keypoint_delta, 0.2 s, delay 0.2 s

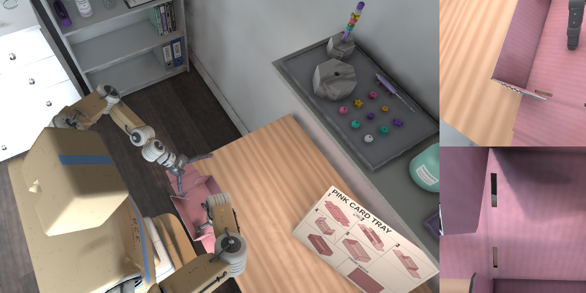R 14 1302 309, 0 100 1, -50 -1 87, 126, tips 0 -102 126, 0 102 128. L -54 1215 496, 73 66 -18, -56 43 -71, 126, tips 0 101 126, 0 -103 129. Base. Camera 2058, 2 88 47, 100 -3 0

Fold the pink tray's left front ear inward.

R498507501503496494504505494t500501501i500494504 L496515471501501500500501500t500501500i500500500 B500500500
